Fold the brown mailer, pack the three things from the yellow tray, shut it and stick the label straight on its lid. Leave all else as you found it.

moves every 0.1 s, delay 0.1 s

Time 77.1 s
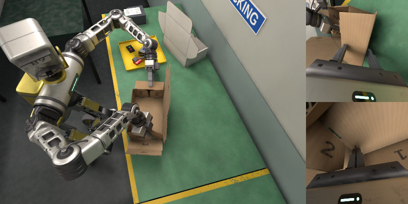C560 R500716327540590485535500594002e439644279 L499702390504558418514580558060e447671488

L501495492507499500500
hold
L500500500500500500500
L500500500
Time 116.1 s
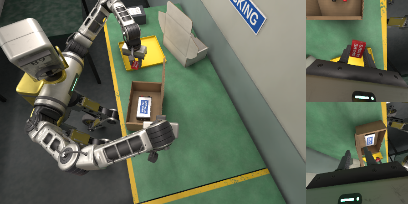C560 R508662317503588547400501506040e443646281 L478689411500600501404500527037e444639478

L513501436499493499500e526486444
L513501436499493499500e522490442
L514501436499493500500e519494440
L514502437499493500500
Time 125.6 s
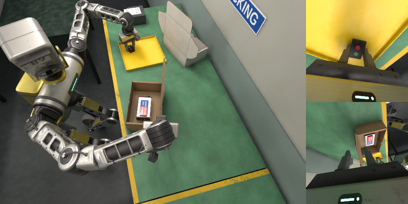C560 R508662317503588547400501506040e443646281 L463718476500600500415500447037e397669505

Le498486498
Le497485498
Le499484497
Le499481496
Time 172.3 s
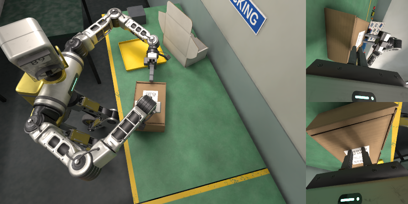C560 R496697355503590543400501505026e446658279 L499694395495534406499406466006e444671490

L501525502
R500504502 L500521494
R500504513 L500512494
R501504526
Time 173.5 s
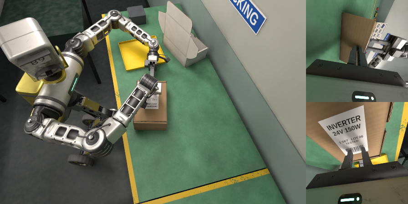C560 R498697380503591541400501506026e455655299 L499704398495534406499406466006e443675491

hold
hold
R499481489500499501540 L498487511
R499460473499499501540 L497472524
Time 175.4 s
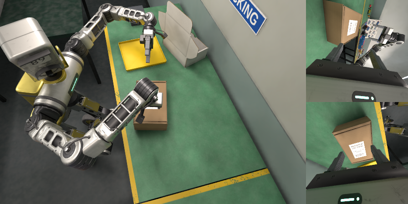C560 R496673344501596526400499505080e444644285 L493674413495534406499406466080e433668497

hold
hold
hold
hold
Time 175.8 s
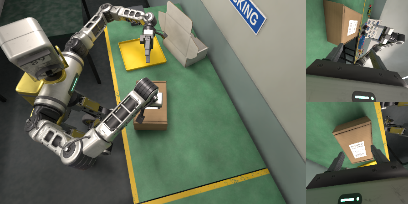C560 R496673344501596526400499505080e444644285 L493674413495534406499406466080e433668497

hold
hold
hold
hold
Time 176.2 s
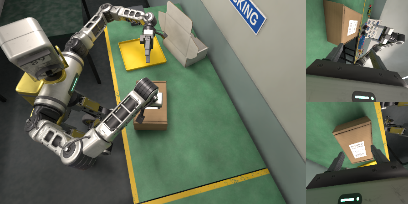C560 R496673344501596526400499505080e444644285 L493674413495534406499406466080e433668497

done
